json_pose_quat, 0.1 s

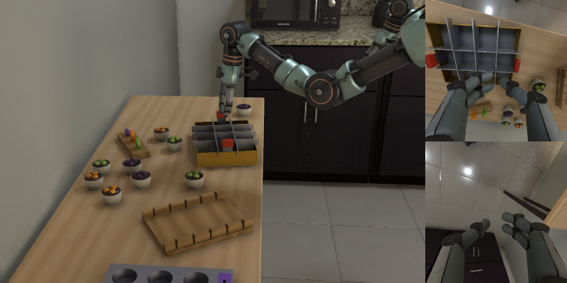R 535 -311 159, 26 14 -96, 45 86 25, 19, tips 0 -19 146, 12 18 147, -12 17 147. L 635 370 159, 8 10 -99, -76 65 0, 10, tips 0 14 145, 12 -13 147, -12 -13 146. Base. Camera -406 1429 756, 65 -63 -43, -70 -72 -2
{"right": {"position": [0.535, -0.311, 0.159], "rotation": [0.108, 0.246, 0.958, 0.101], "gripper": 0.019, "thumb": [0.000, -0.019, 0.146], "index": [0.012, 0.018, 0.147], "middle": [-0.012, 0.017, 0.147]}, "left": {"position": [0.635, 0.370, 0.159], "rotation": [0.055, -0.418, 0.906, 0.028], "gripper": 0.010, "thumb": [0.000, 0.014, 0.145], "index": [0.012, -0.013, 0.147], "middle": [-0.012, -0.013, 0.146]}, "base": [0.000, 0.000, 0.000]}

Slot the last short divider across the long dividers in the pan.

{"done": true}
